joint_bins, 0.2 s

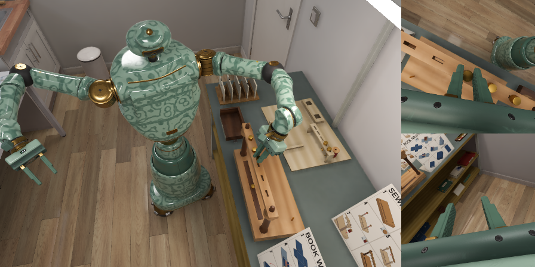R joints 64 126 -58 115 -42 49 -64, 364 -495 392, 77 36 -53, 42 -91 0, 46. L joints 106 44 -91 74 -96 104 -92, 555 233 307, 0 -42 -91, -100 0 0, 17. Torso joints 376. Base. Camera 995 -154 1173, -58 21 -79, 39 92 -4

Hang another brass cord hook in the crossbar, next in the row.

128 128 128 128 128 128 128 108 120 129 129 129 129 120 129 21 128 128 128 128
